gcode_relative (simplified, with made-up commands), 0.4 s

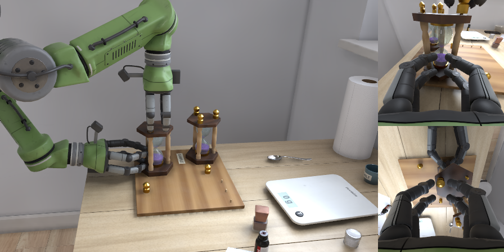R 478 60 157, 0 0 -100, 2 100 0, 23, tips 18 -19 146, 18 20 147, -18 19 147, -18 -19 147. L 437 85 49, 98 11 -16, 11 -99 1, 13, tips 18 15 146, 18 -15 146, -18 -15 146, -18 15 147. Base. Camera 414 -733 506, 16 90 -41, 99 -16 4

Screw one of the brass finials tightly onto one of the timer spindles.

T1 G91 G1 X-6.7 Y13.1 Z0.5 A0.3 B-0.2 C48.4 S22.6
T2 G91 G1 X0.0 Y0.0 Z0.0 A0.0 B0.0 C0.0 S14.0
